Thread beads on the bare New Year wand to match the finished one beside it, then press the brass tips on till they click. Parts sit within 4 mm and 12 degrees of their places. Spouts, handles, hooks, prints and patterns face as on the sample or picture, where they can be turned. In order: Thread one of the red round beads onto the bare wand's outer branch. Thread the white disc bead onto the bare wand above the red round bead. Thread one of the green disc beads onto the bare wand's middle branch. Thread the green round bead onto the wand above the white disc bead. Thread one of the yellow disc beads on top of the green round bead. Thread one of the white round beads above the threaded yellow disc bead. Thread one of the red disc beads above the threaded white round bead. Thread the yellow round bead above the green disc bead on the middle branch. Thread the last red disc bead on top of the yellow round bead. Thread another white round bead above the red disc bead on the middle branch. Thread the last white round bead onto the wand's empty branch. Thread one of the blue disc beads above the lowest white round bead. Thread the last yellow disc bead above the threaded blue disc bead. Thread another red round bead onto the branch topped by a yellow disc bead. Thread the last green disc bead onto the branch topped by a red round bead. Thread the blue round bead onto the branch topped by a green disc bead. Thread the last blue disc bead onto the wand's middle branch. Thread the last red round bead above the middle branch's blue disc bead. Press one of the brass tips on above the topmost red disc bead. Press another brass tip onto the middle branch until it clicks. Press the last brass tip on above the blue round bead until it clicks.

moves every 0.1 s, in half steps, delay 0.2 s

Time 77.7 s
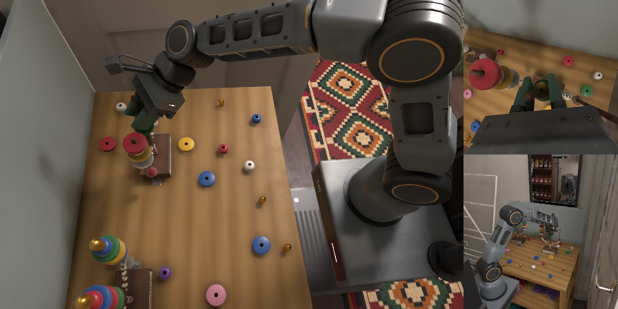C563 R454635333439571465450500587026e555563322

R500500500
hold
hold
hold
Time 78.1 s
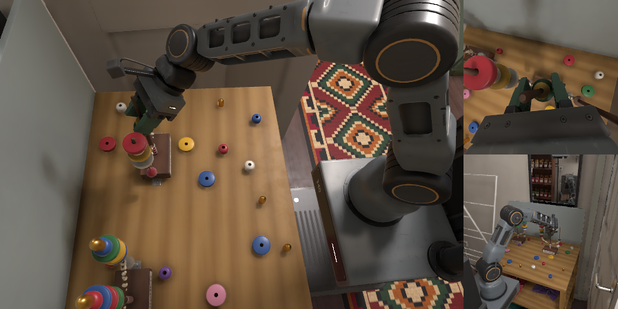C563 R454635333439571464450500587037e555563322

hold
R516498510
R533500523
R552506544499498501500
R561518561499496501519
R550534575499494504500
